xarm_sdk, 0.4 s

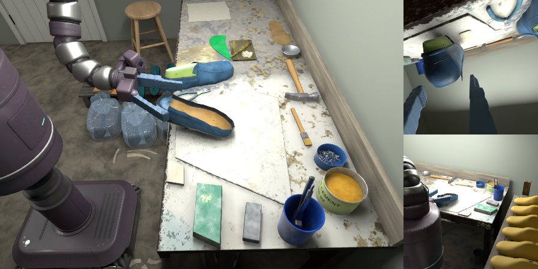R 544 158 148, 99 -11 -11, 12 99 9, 116. Camera 630 -507 681, -2 65 -76, 100 -1 -3
arm.set_servo_cartesian([544.2, 157.7, 148.0, 141.0, 82.2, 134.1])
arm.set_gripper_position(850)

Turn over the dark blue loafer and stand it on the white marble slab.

arm.set_servo_cartesian([541.3, 161.3, 146.1, 138.1, 82.9, 131.7])
